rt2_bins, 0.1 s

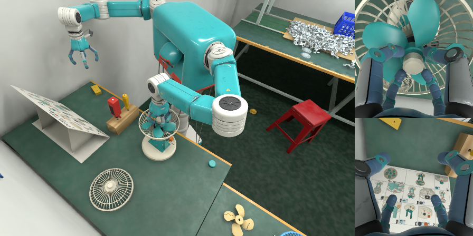R 496 -204 318, 1 0 -100, 14 99 0, 89, tips 0 -51 123, 52 0 123, 0 51 123, -51 0 123. L 309 255 236, 0 0 -100, -99 13 0, 40, tips 0 27 123, 27 0 123, 0 -27 123, -27 0 123. Base. Camera 547 716 901, -37 -51 -78, -86 51 8

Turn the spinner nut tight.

0 128 128 128 128 128 128 73 128 128 128 128 128 128 128 128 128 128 128 128 128 128 128 128 128 170 173 128 128 128 128 128 128 128 128 128 128 128 128 128 128 128
